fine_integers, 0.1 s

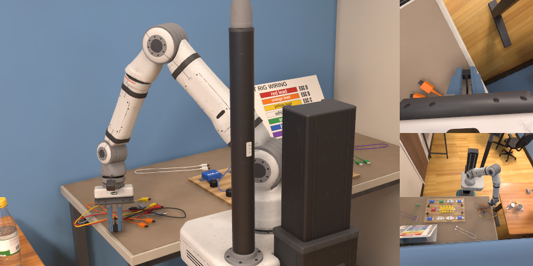R 385 307 844, -15 9 -98, 30 95 4, 14. Base. Camera -1044 737 1576, 85 -43 -29, -46 -89 -3
38521,30691,84386,-4534,-29420,-1003,1387,0,0,0

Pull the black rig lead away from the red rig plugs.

38558,31538,84353,-4665,-29332,-871,14,-3,0,1
